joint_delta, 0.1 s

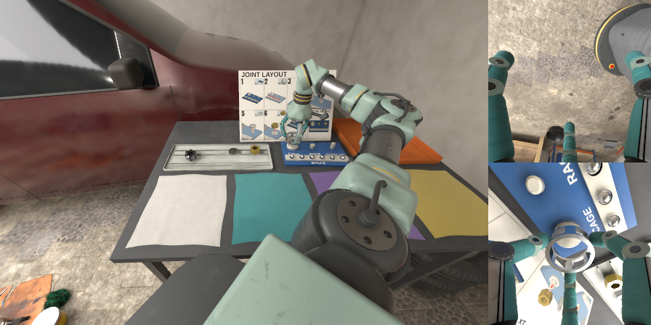R joints 97 95 -89 81 -133 121 57, 296 -684 70, 0 0 -100, 40 92 0, 57, tips 0 -36 146, 32 18 146, -31 19 146. L joints -13 113 25 123 -98 104 -83, 336 391 171, 0 0 -100, 0 -100 0, 142, tips 0 82 147, 71 -41 147, -71 -41 147. Torso joints 246. Base. Head -52 42. Camera 74 -67 488, 46 -58 -67, -79 -62 0

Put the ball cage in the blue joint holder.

R494505483500522467514485t500511497i485491495m513492496 B500500500
